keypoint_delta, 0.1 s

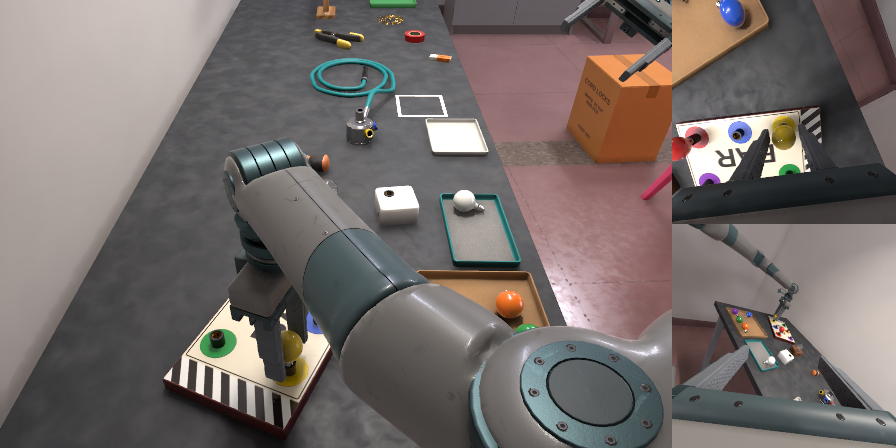R 461 350 928, -77 26 -59, -64 -41 65, 128. L -66 541 417, 0 100 0, -38 0 -92, 53. Camera 603, -1 63 78, 100 1 0

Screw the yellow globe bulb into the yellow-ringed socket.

R500500500500501500500500500 L500501500543499497456499505
